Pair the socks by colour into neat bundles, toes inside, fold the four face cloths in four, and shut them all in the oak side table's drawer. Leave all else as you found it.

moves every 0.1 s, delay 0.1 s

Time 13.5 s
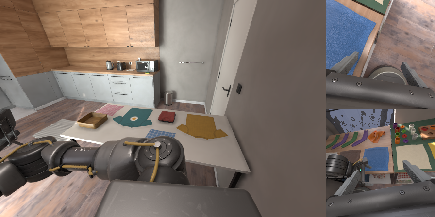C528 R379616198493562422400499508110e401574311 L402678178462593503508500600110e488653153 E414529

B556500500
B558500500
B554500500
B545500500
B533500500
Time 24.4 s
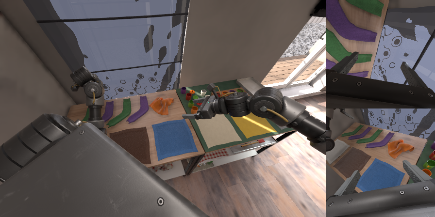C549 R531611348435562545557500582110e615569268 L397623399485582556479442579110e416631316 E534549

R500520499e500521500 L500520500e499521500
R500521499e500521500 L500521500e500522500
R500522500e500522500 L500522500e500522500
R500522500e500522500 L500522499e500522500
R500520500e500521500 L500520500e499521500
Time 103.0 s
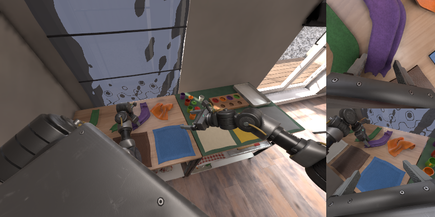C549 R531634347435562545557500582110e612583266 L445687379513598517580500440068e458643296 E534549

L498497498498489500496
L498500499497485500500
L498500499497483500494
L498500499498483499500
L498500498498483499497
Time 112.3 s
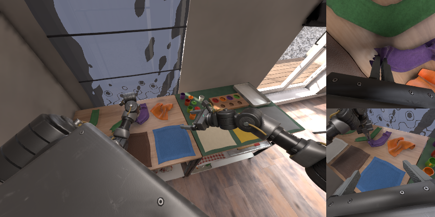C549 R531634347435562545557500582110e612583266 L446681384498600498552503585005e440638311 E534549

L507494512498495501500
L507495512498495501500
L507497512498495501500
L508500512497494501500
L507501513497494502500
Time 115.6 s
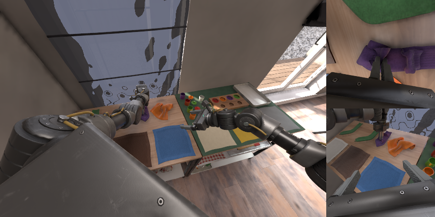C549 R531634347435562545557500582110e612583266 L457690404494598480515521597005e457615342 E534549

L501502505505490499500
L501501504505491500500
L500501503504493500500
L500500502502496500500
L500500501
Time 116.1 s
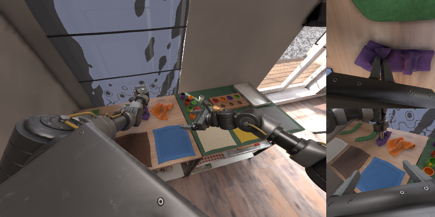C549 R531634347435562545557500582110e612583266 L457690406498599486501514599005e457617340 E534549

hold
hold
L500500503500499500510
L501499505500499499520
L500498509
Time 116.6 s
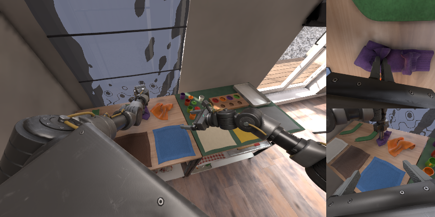C549 R531634347435562545557500582110e612583266 L457690407499599486500514599009e458615342 E534549

L500497510501500500522
L500493511501499500500
L500490508501499500500
L499488507502497500500
L499490504503496500503
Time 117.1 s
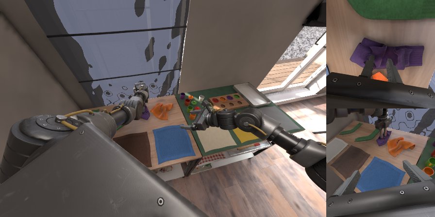C549 R531634347435562545557500582110e612583266 L457687411499599488498512599031e458611345 E534549

L500492503503495500500
L500493503503495500500
L500493503503495500500
L500494503503495500503
L500494502503495500500
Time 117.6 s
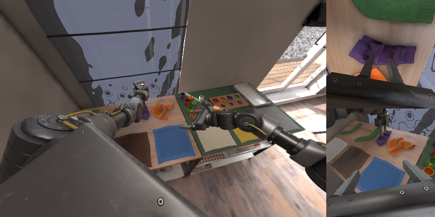C549 R531634347435562545557500582110e612583266 L457683413500600493489507599037e458613343 E534549

L499495502503495500500
L499496501503495501500
L499497501503495501500
L500498501503495500500
L500498501502496500503
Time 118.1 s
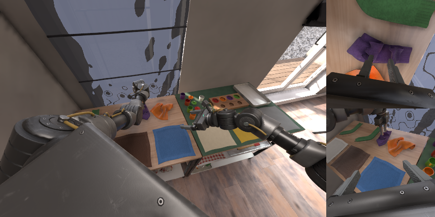C549 R531634347435562545557500582110e612583266 L457681414500600499480501598037e458616341 E534549

L500499501501497500500
L500500500501499500500
L500500500
hold
hold
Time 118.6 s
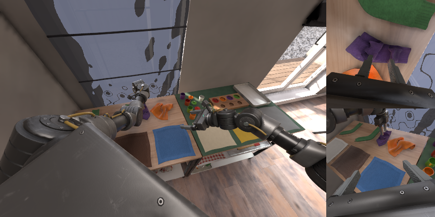C549 R531634347435562545557500582110e612583266 L457681414500600500478500598040e458616340 E534549

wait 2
R500501500
R500503500e500503500 L500499500e498506498
R500508500e500507500 Le496511498
R500512500e500512500 L500499499500499500500e496515499
R500515500e500515500 L500499500e495516500
R500517500e500518500 Le494518501
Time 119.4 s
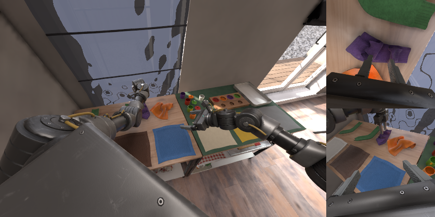C549 R531634348435562545557500582110e612583266 L457677414500600500477500597040e457618340 E534549

R500519500e500519500 Le493520501
R500520500e500520500 Le492520502
R500520500e500520500 Le492519502
R500518500e500520500 Le492518503
R500517500e500518500 L500500500e493516503
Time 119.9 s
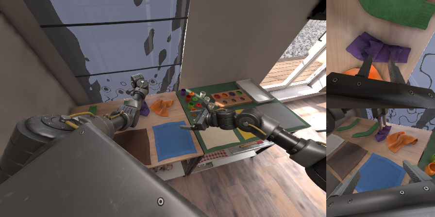C549 R531635348435562545557500582110e612583266 L457667414500600500477500597040e453618341 E534549

R500515499e500515500 Le494513503
R500511499e500510500 Le496509502
R500507500e500507500 L500500500
hold
R500500500
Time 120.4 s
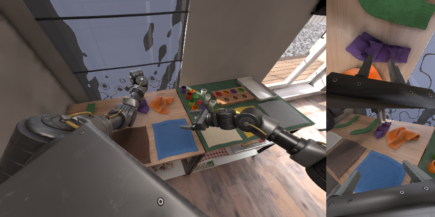C549 R530634348435562545557500582110e612582266 L457661414500600500477500597040e450616342 E534549

hold
hold
L499501502
L498502506500499500497
L496504511500498500500
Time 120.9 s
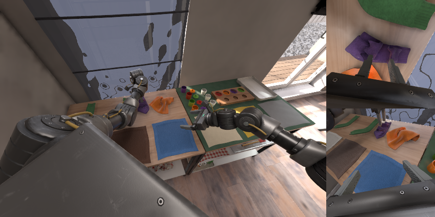C549 R531634348435562545557500582110e612582266 L456661415500600500477500597040e451615342 E534549

L495506514500498500500
L495508514500497500500
L496510512500497501497
L497512508500498501500
L498513504
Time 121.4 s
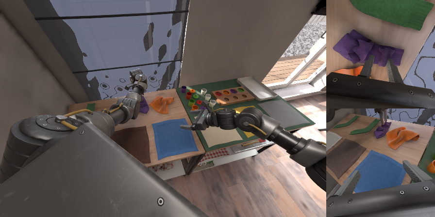C549 R531634348435562545557500582110e612582266 L454666421500600499472501596034e455608348 E534549

L499514501501499500500
L500514500
L500512500
L500508500
L500505500
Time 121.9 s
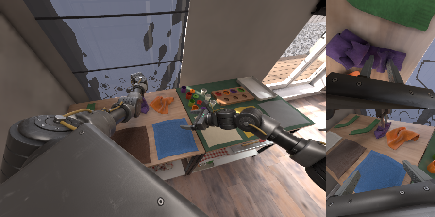C549 R531634348435562545557500582110e612582266 L454672422500600500471500596034e457608348 E534549

hold
hold
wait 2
L500501500
hold
hold
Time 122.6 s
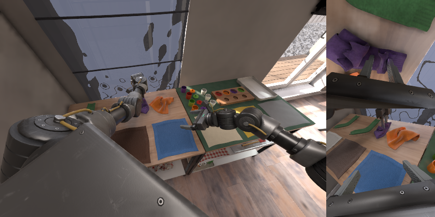C549 R530634348435562545557500582110e612582266 L454673422500600500471500596034e457608348 E534549

hold
L500501499
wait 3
L500501500
L500502500
hold
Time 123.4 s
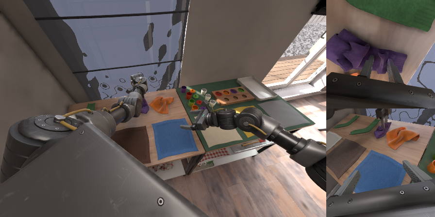C549 R530634348435562545557500582110e612582266 L454673422500600500471500596034e457608348 E534549

hold
L500501501500500500505
L500501501500500500510
L500501502
L499501502500500500505
hold
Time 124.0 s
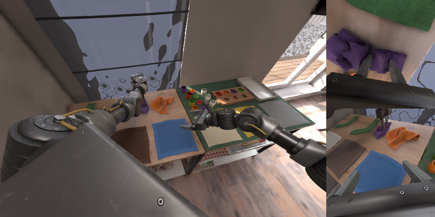C549 R530634348435562545557500582110e612582266 L454673423500600500471500596048e457607349 E534549

L499500501500500500505
L499500502
L499501502500500500505
hold
L500500501500500500505
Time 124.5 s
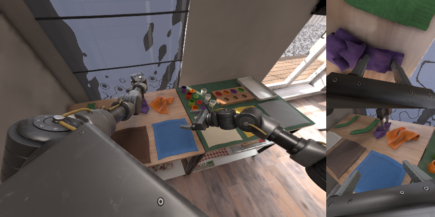C549 R530634348435562545557500582110e612582266 L453673423500600500472500596058e457605350 E534549

L500500502
L499500502500500500506
L499500502
hold
L500500501
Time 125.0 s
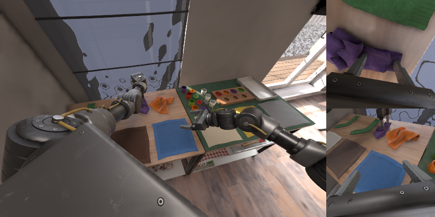C549 R530634348435562545557500582110e612582266 L453673424500600500472500596069e457604350 E534549

hold
hold
hold
L500497500
L500494500
L500492500
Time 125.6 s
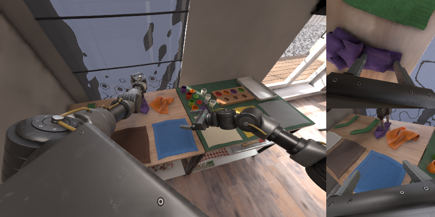C549 R531634348435562545557500582110e612582266 L453673424500600500472500596069e457604350 E534549

L500492500
L500494500
hold
hold
hold
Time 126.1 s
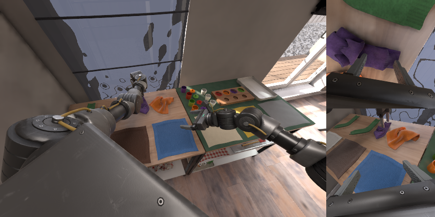C549 R530634348435562545557500582110e612582266 L453670424500600500472500596069e457604350 E534549

R500501500 L500499500
R500505500e500505500 Le499506499
R500510499e500511500 Le498512499
R500514499e500515500 Le498517499
R500514500e500515500 Le498516500
R500513500e500513500 Le498514500
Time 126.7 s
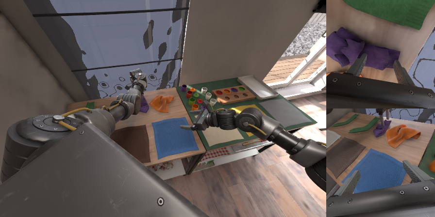C549 R530634347435562545557500582110e612582266 L453665424500600500472500596069e456605350 E534549

R500509500e500509500 L500500499
hold
hold
hold
hold
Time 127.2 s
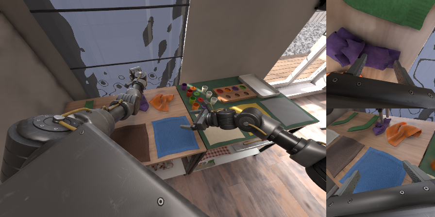C549 R531634348435562545557500582110e612582266 L453663424500600500472500596069e455605350 E534549

L499500503500500500494
L498500506500500500482
L496499510
L496499512500500500485
L495499512
L496500510501499500497
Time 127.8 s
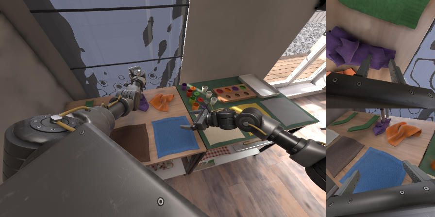C549 R530634348435562545557500582110e612582266 L452663428500600500471500596037e455597355 E534549

L498502507
L500505504
L500506501
L500506501
hold
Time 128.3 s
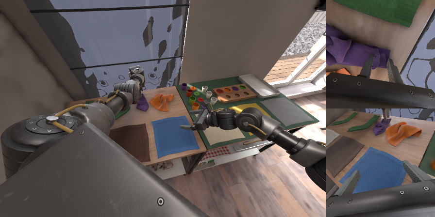C549 R530634348435562545557500582110e612582266 L451665431500600500471500596034e455594357 E534549

hold
hold
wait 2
L500501500
L500502500
hold
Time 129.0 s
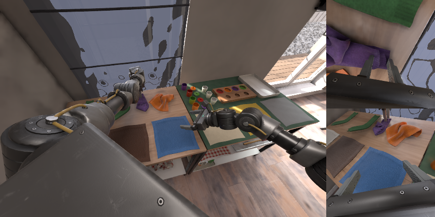C549 R530634348435562545557500582110e612582266 L451665431500600500471500596035e455593357 E534549

hold
hold
L500501499
L500502499
hold
L500501500
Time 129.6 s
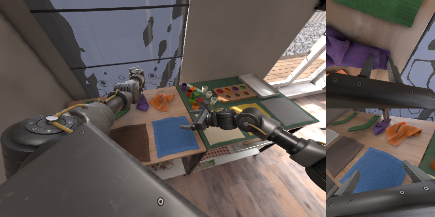C549 R530634348435562545557500582110e612582266 L451666431500600501471499596034e455593357 E534549

hold
hold
L500502500
hold
hold
L500503500
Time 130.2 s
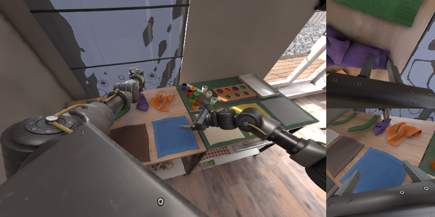C549 R530634348435562545557500582110e612582266 L451666431500600500471500596034e455593357 E534549

hold
hold
L500503500500500500490
L500503500500500500490
L500503500500500500490
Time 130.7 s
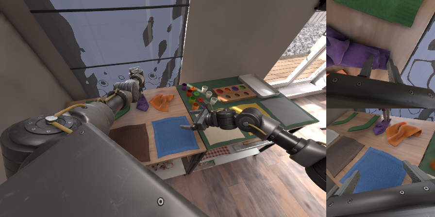C549 R530634348435562545557500582110e612582266 L451666431500600500471500596035e454592358 E534549

hold
hold
hold
hold
hold
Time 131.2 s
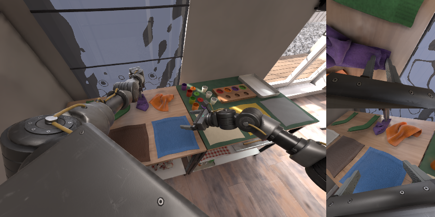C549 R530634348435562545557500582110e612582267 L451666431500600500471500596025e454592358 E534549

L500503500500500500497
hold
hold
hold
L499503501500501500492
hold
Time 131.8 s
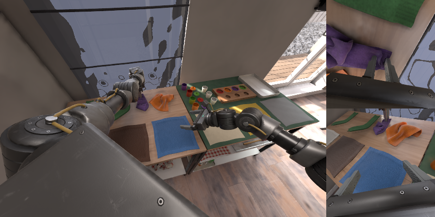C549 R530634348435562545557500582110e612582267 L451666431500600500471500596016e454592358 E534549

L499503500501500500500
L500503500501500500503
hold
L500503500
hold
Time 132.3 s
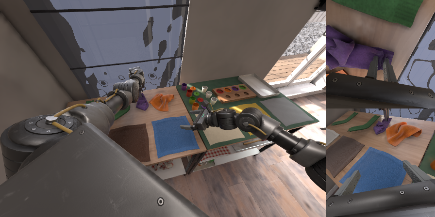C549 R530634348435562545557500582110e612582266 L451666431500600501471500596017e454593357 E534549

L500503499500500500491
L500503499500500500491
L500503499499500500491
L500503500500500500494
hold
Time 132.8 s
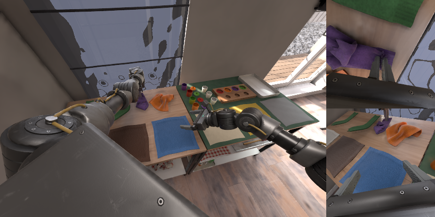C549 R530634348435562545557500582110e612582267 L451666431500600500471500596005e454592358 E534549

hold
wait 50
L500501499500500501500
L500499498501500501500
L500496497503500501500
L500492496505500501500
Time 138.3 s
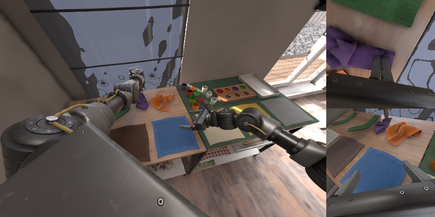C549 R530634348435562545557500582110e612582266 L451665431500600501471499596004e455597355 E534549

L501489494506500502500
L502487493507500503500
L501487493507500503500
L502488492507500502500
L501489491506500502500
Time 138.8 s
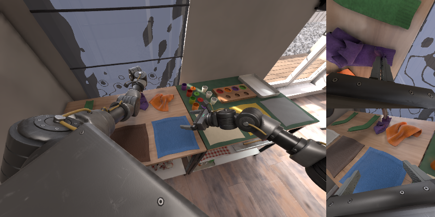C549 R530634348435562545557500582110e612582266 L451659428496599513471486595004e454610346 E534549

L502490490506500502500
L502490490506501502500
L503491489506501502500
L502491488506501502500
L502492487507501502500
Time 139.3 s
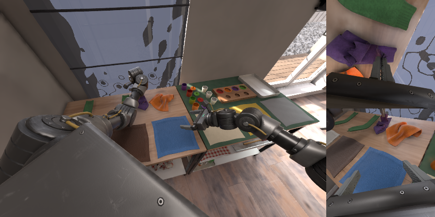C549 R530634348435562545557500582110e612582266 L452654423493597524473475593004e447619339 E534549

L502493487507501502500
L502494487506501502500
L502496487506501502500
L502498487507502503500
L502500487508502503500
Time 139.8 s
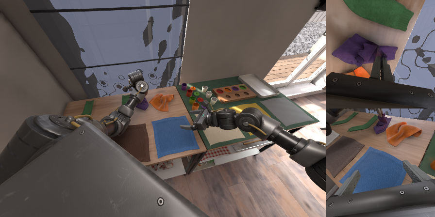C549 R530634348435562545557500582110e612582266 L453651416490593536476463590004e438625332 E534549

L502501487509501503500
L502503486509501503500
L502505487508501503500
L502505488508501503500
L502505489508501502500
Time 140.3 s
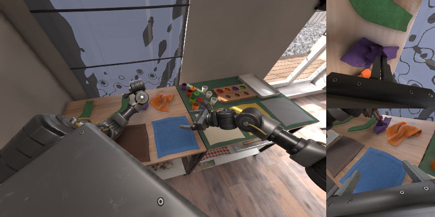C549 R530634348435562545557500582110e612582266 L454653409486586550480448583004e429629324 E534549

L502507488505501502500
L502509488
L501509491
L501510492
L501507495
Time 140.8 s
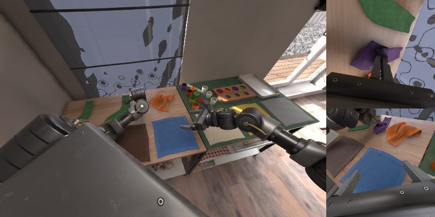C549 R531634348435562545557500582110e612582266 L455657404485582555482443580004e426631319 E534549

L501505497
L500502498
hold
hold
L500500500
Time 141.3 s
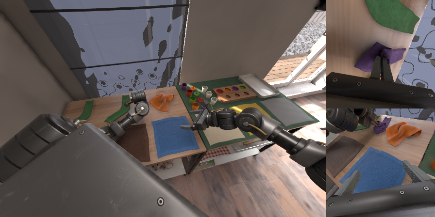C549 R530634348435562545557500582110e612582266 L455658402485582555482443580004e426632318 E534549

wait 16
L501501498
L502502496
L503504494
L504504493501501499500
L504504494
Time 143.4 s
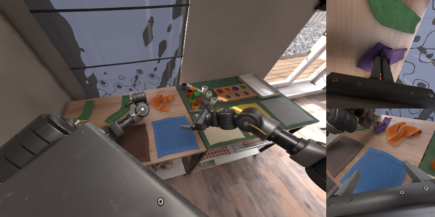C549 R530634348435562545557500582110e612582266 L456660401485582555482443580004e426633317 E534549

L503503495
L502502497
hold
hold
hold
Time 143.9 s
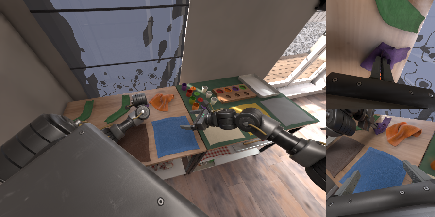C549 R530634348435562545557500582110e612582266 L457661399486582556482442580004e426633315 E534549

L501497499500500500509
L501495497500500500522
L501492494
L502490491499500500511e474483513
L502487490e474481516
L502485492497499499500e481483515
